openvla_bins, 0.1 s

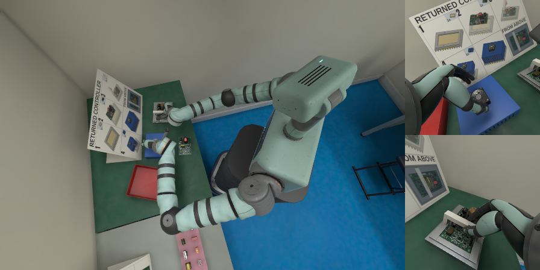R -230 -136 1064, -49 27 83, -4 -96 29, 9, tips 13 30 105, 18 52 107, 3 51 107. L -258 35 947, -3 -6 100, 100 -4 3, 61, tips 13 -3 104, 18 -76 105, 4 -76 105. Base. Camera 1005, 3 -36 -93

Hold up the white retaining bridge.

128 126 124 128 128 128 0 128 128 128 128 128 128 128 128 128 126 124 121 125 127 133 163 128 126 128 128 130 128 128 130 128 128 128 128
